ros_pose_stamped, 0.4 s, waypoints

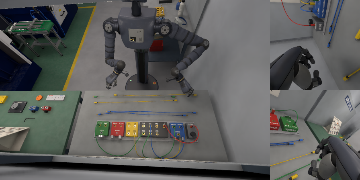R 496 -171 157, 27 -16 -95, 75 -58 31, 10, tips 18 30 107, 18 65 108, 6 43 74, -10 40 66, -21 39 60. L 434 497 136, -10 76 -64, -99 -13 0, 10, tips 18 -29 107, 17 -65 108, 6 -43 74, -10 -40 66, -21 -39 60. Base. Camera 975 194 1053, -47 -15 -87, -18 98 -8
right_pose: {position: {x: 0.4958, y: -0.1711, z: 0.1567}, orientation: {x: 0.886, y: 0.436, z: 0.085, w: 0.132}}
right_gripper: {position: 0.0097}
right_thumb: {thumb_x: 0.0180, thumb_y: 0.0295, thumb_z: 0.1065}
right_index: {index_x: 0.0177, index_y: 0.0650, index_z: 0.1081}
right_middle: {middle_x: 0.0062, middle_y: 0.0434, middle_z: 0.0739}
right_ring: {ring_x: -0.0100, ring_y: 0.0400, ring_z: 0.0660}
right_little: {little_x: -0.0214, little_y: 0.0388, little_z: 0.0597}
left_pose: {position: {x: 0.4336, y: 0.4974, z: 0.1359}, orientation: {x: -0.682, y: 0.596, z: 0.320, w: 0.279}}
left_gripper: {position: 0.0099}
left_thumb: {thumb_x: 0.0177, thumb_y: -0.0292, thumb_z: 0.1066}
left_index: {index_x: 0.0174, index_y: -0.0650, index_z: 0.1082}
left_middle: {middle_x: 0.0063, middle_y: -0.0432, middle_z: 0.0741}
left_ring: {ring_x: -0.0097, ring_y: -0.0400, ring_z: 0.0657}
left_little: {little_x: -0.0213, little_y: -0.0393, little_z: 0.0596}
base: {forward: 0.0000, left: 0.0000, turn_left: 0.000}

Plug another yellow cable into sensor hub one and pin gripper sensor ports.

right_pose: {position: {x: 0.4951, y: -0.1729, z: 0.1156}, orientation: {x: 0.802, y: 0.555, z: -0.060, w: 0.215}}
right_gripper: {position: 0.0099}
right_thumb: {thumb_x: 0.0179, thumb_y: 0.0295, thumb_z: 0.1065}
right_index: {index_x: 0.0177, index_y: 0.0647, index_z: 0.1080}
right_middle: {middle_x: 0.0062, middle_y: 0.0435, middle_z: 0.0741}
right_ring: {ring_x: -0.0100, ring_y: 0.0400, ring_z: 0.0656}
right_little: {little_x: -0.0212, little_y: 0.0388, little_z: 0.0598}
left_pose: {position: {x: 0.4122, y: 0.5366, z: 0.1103}, orientation: {x: -0.682, y: 0.596, z: 0.320, w: 0.279}}
left_thumb: {thumb_x: 0.0174, thumb_y: -0.0284, thumb_z: 0.1066}
left_index: {index_x: 0.0175, index_y: -0.0654, index_z: 0.1082}
left_middle: {middle_x: 0.0063, middle_y: -0.0433, middle_z: 0.0743}
left_ring: {ring_x: -0.0097, ring_y: -0.0399, ring_z: 0.0657}
left_little: {little_x: -0.0211, little_y: -0.0395, little_z: 0.0597}
